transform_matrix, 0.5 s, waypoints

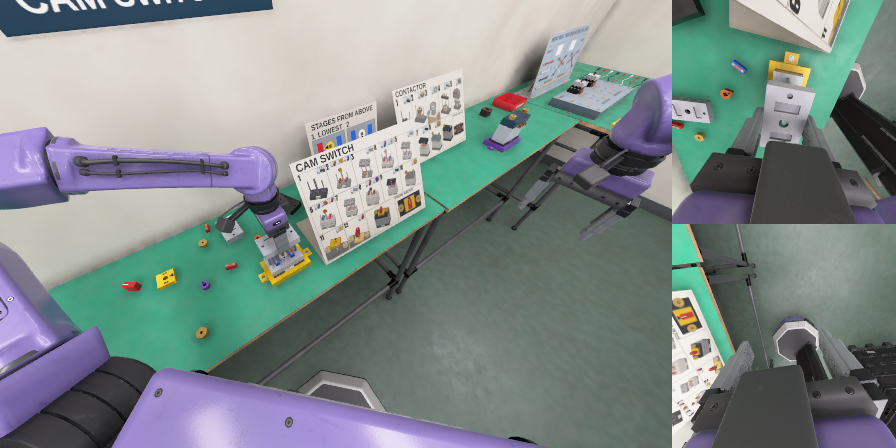R 480 -360 258, 0 0 -100, -64 -76 0, 94. L 423 211 132, 0 0 -100, -70 -71 0, 56. Base. Camera 126 12 586, 63 10 -77, 16 -99 0
right matrix: 0.765 -0.644 0.002 0.480 -0.644 -0.765 -0.001 -0.360 0.002 -0.001 -1.000 0.258; gripper: 0.094
left matrix: 0.713 -0.701 -0.001 0.423 -0.701 -0.713 -0.001 0.211 0.000 0.002 -1.000 0.132; gripper: 0.056
base: 0.000 0.000 0.000

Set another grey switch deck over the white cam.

left matrix: 0.715 -0.699 -0.001 0.423 -0.699 -0.715 -0.001 0.211 0.000 0.001 -1.000 0.120; gripper: 0.046
